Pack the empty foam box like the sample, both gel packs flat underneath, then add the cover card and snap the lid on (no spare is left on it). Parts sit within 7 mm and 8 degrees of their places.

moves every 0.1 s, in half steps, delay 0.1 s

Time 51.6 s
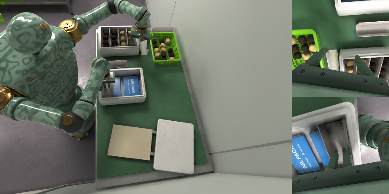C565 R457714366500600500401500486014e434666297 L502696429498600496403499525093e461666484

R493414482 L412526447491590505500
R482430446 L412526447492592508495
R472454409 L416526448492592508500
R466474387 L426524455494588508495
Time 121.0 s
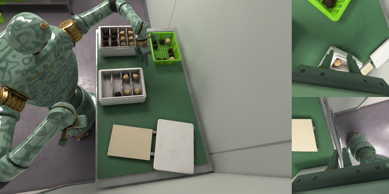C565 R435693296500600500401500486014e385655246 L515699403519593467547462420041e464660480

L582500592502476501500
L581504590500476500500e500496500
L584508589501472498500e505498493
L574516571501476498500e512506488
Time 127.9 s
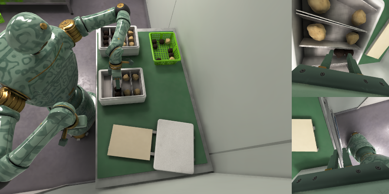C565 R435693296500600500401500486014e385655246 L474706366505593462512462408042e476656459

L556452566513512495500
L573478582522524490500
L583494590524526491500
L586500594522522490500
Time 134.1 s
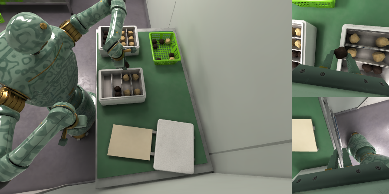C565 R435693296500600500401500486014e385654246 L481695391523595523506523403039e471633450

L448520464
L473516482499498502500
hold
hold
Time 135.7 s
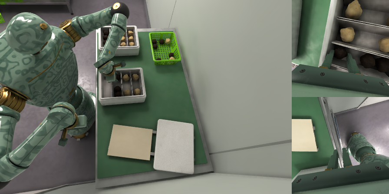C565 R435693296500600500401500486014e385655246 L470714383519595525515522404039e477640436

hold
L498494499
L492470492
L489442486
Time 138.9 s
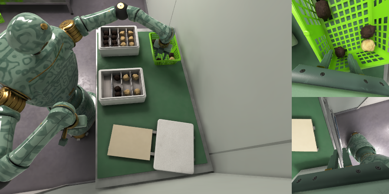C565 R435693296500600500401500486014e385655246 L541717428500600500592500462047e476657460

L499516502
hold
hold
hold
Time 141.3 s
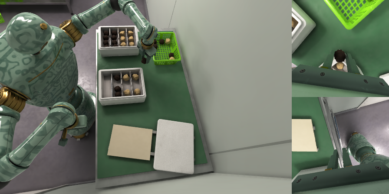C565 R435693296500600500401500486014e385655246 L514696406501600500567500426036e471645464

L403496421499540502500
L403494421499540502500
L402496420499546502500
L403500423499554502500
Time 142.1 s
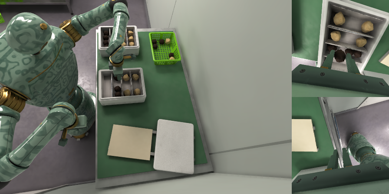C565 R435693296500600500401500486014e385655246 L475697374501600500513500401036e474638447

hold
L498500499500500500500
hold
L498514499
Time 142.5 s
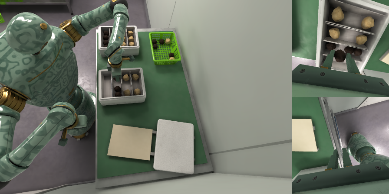C565 R435693296500600500401500486014e385655246 L474698373500600500513500401036e475639446

L499540497
L499554497
L499546497
L498528499
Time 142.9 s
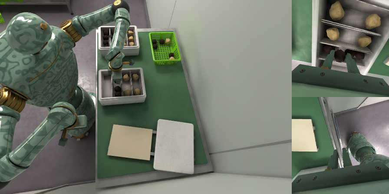C565 R435693296500600500401500486014e385655246 L474706373500600500513500401036e476642445

hold
hold
hold
L500498500500500500510
L500498500500500500504
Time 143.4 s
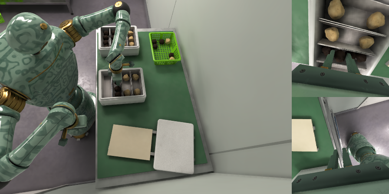C565 R435693296500600500401500486014e385655246 L474709373500600500513500401036e477644445

L502484505
L508458512
L526450535503494499500
L554466567508484497500
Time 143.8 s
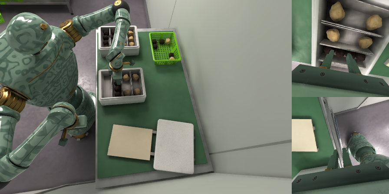C565 R435693296500600500401500486014e385655246 L475705374500600500513500401040e476642446

L572486590511478496500
L580496598511478494500
L579500600509478493500
L579502600509478495500
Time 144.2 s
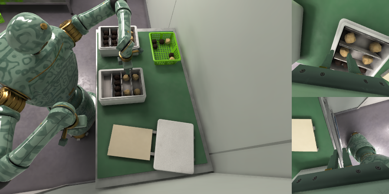C565 R435693296500600500401500486014e385655246 L489700391502600506526505404040e472642458

L579502600511478496500
L580502598511478494500
L580502598511478494500
L579502600511478496500
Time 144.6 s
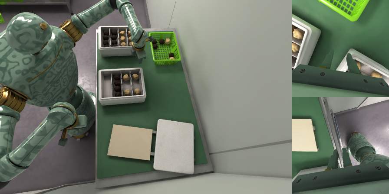C565 R435693296500600500401500486014e385655246 L506701412504599513542510410040e468646468

L579502600512480497500
L579502600512480497500
L577502599512478497500
L577502599510478498500
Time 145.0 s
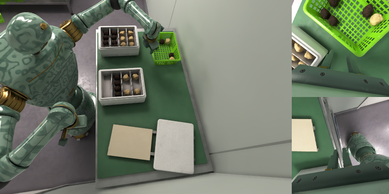C565 R435693296500600500401500486014e385655246 L523701433503598521556515418040e468649471

L577502599512478497500
L576506601514474497500
L565512587512478497500
L546522566508488497500
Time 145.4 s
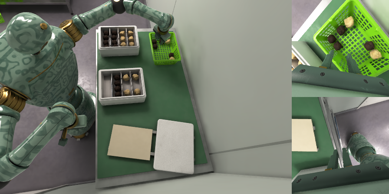C565 R435693296500600500401500486014e385655246 L540702455499596528569521431040e473652465

L527520542
L512510518
hold
hold
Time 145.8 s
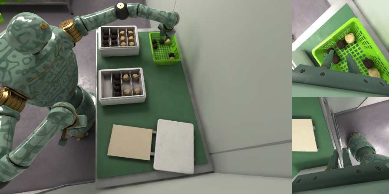C565 R435693296500600500401500486014e385655246 L546705464498595531573523436040e476656460

hold
hold
L502524510500488500506
L503550519500478500500
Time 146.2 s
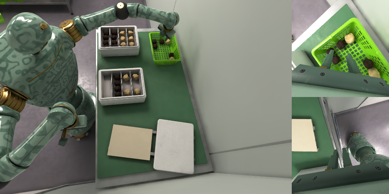C565 R435693296500600500401500486014e385655246 L546705464499595532573522436040e476656460

L501564522500484500500
L499562522
L498548519
L497532512
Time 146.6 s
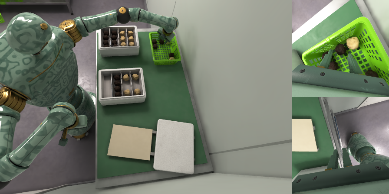C565 R436693296500600500401500486014e385655246 L547716468495595531579523444046e477662459

L498516506
L499504502
hold
hold
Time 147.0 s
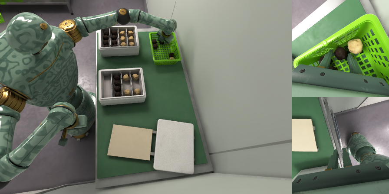C565 R435693296500600500401500486014e385655246 L547722470495595531579523444046e477665460

L498498499500500500497
hold
L500498500500500500497
hold
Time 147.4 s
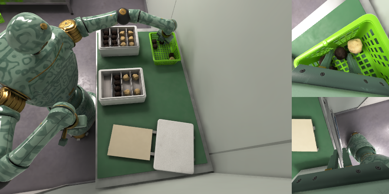C565 R435693296500600500401500486014e385655246 L547722470495595531579523444040e477664460

L498500499500500500497
hold
L498494499
L500470491
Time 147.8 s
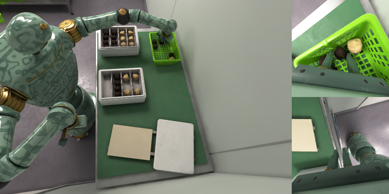C565 R435693296500600500401500486014e385655246 L547722470495595531579523443038e477665460

L499440482
L492412477500502500500
L481402472500506500500
L456416455500514500500
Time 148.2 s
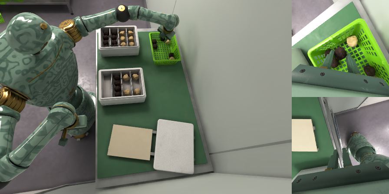C565 R435693296500600500401500486014e385655246 L546708466496595531579522443038e477659459

Re502500501 L433438438500520500500e457452558
L417464425500522500500
L409486417499522502500
L408496415499520502500
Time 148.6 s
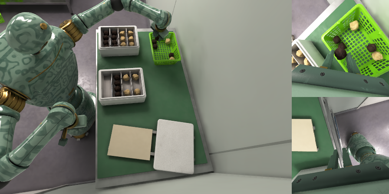C565 R435693296500600500401500486014e385655246 L532697452502595532570522432038e469650470

L408498415499520502500
L406498416499520502500
L408498416499520502500
L408498415500520504500
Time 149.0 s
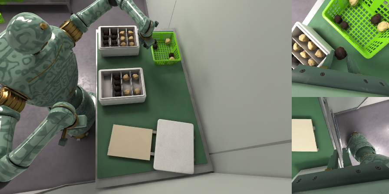C565 R435693296500600500401500486014e385655246 L512696434507595531558522422038e464646474

L407498414498520504500
L407498414499520502500
L408496415499520502500
L408498415498522504500
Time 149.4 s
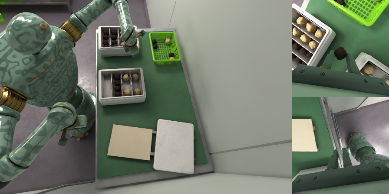C565 R435693296500600500401500486014e385655246 L493695416511595531546522414038e465639469

L407498414498522504500e514466437
L407498414499522502500e515466426
L407498414499522502500e511464415
L408500415499526502500e507466407
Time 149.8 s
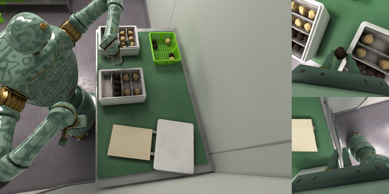C565 R435693296500600500401500486014e385655246 L473695397516594529531523408038e467631455

L411504418498528504500e504474406
L428514436498520504500e505486419
L451522457
L475516478
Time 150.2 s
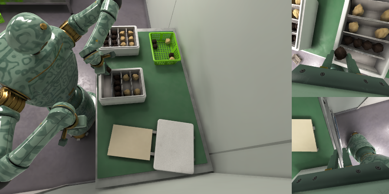C565 R435693296500600500401500486014e385655246 L457696382520594526516523404038e468625436

L490508493497502501500
hold
hold
L493524491499500502500e499498482
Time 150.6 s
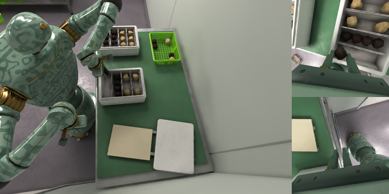C565 R435693296500600500401500486014e385655246 L455698381520595525515522404038e468625432

L487548484e504506465
L494558493
L506556507
L508544512
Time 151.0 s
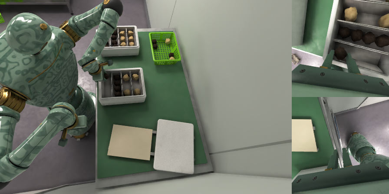C565 R435694296500600500401500486014e385655246 L454708379519595525515523404038e470627427

L502530510
L500514504
hold
hold
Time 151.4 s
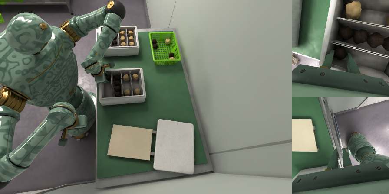C565 R435693296500600500401500486014e385655246 L455714381519595525514522404038e473631426

hold
L500498500500500500503
hold
L495484496
L490456489
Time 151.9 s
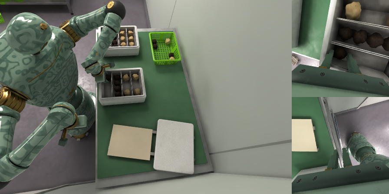C565 R435693296500600500401500486014e385655246 L455714381519595525514522404041e473631427

L491428490
L498410499500502500500e469456532
L519412521497508503500
L551430548496516505500
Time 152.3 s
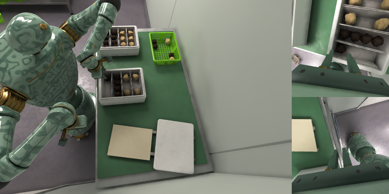C565 R435693296500600500401500486014e385655246 L455697379519595524513522403041e467623430

L575456569495520507500
L583480580495520507500
L585496585495520507500
L587500586496520505500
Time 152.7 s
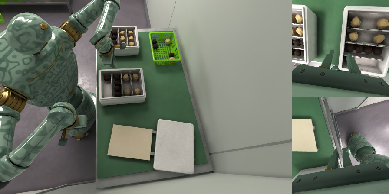C565 R435693296500600500401500486014e385655246 L470689394517597516498517401041e466628454

L587502586496518505500
L585502585496518505500
L587502586496518505500
L587502586498518506500
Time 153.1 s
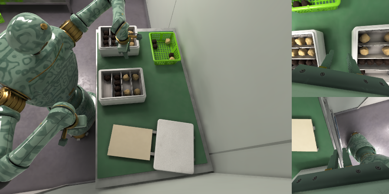C565 R435693296500600500401500486014e385655246 L487689409514598510485513402041e463643474

L586502588498518506500
L586502588498520506500
L586502588498520506500
L586502588499518506500
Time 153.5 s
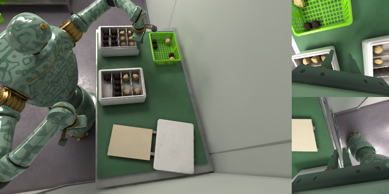C565 R435693296500600500401500486014e385655246 L508689430509599505468507405041e460653482

L584504587499518508500
L584506587497520507500
L580524583498522506500
L573550573499520506500
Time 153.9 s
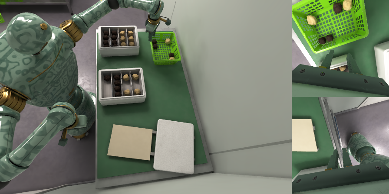C565 R435693296500600500401500486014e385655246 L526690448503600500455502411041e462656481

L553566554500514504500
L528568532501508503500
L509550515
hold
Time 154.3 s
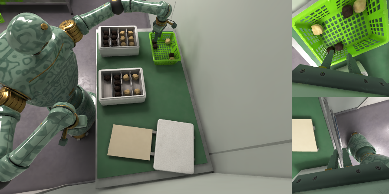C565 R435693296500600500401500486014e385655246 L535703457499600500446499416041e467661477

L499504502
hold
hold
hold
L500526500500500500504
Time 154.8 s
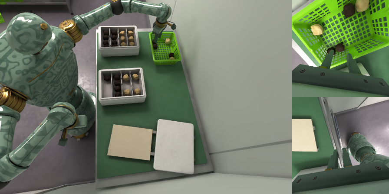C565 R435693296500600500401500486014e385655246 L536705458500600500447500415041e467662477

L500552500
L499564502
L499562502
L497548501
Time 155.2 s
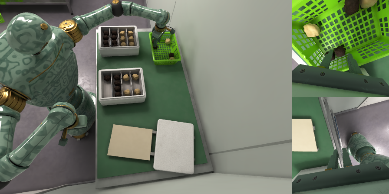C565 R435693296500600500401500486014e385655246 L536716458499600500446500416045e467666478

L498534499
L498516499
hold
hold
